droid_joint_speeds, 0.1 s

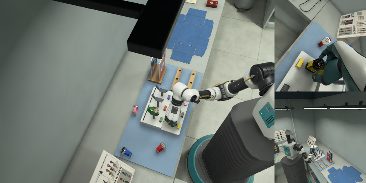R joints 7 17 122 44 -97 -36, 413 -209 116, 3 -4 -100, 57 82 -1, 30, tips 15 16 124, 15 78 125, 6 43 74, -10 41 65, -22 40 58. Torso joints 450. Base. Camera 667 263 1397, -6 -49 -87, -97 24 -7

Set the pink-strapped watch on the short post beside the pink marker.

[0.06, 0.03, 0.06, 0.04, -0.08, 0.08, 0.71, 0.000, 0.000, 0.000, 0.000, -0.012, 0.000, 0.000, 0.000, 0.000, 0.000, 0.000, 0.000, 0.007, -0.010, 0.015, 0.000, 0.000, 0.000, 0.00]
